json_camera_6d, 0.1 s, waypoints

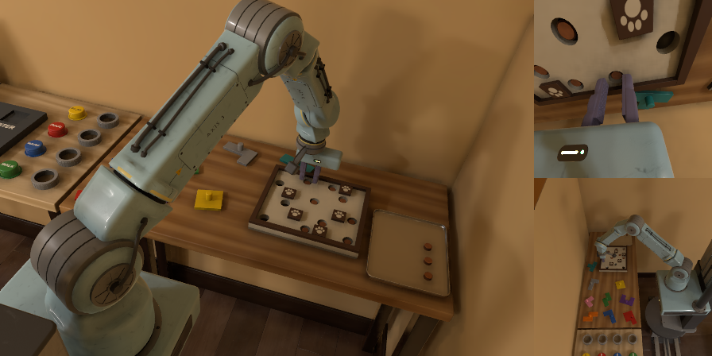R 94 -7 1080, -8 75 65, -95 -26 18, 22. Base. Camera 726, 7 -76 -65
{"arm": {"position": [0.094, -0.007, 1.080], "rotation": [-0.300, 0.607, -0.736, -0.950, -0.257, 0.176], "gripper": 0.022}, "base": [0.000, 0.000, 0.000]}

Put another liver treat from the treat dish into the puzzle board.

{"arm": {"position": [0.136, 0.001, 1.052], "rotation": [-0.515, 0.531, -0.673, -0.853, -0.391, 0.345], "gripper": 0.028}, "base": [0.000, 0.000, 0.000]}
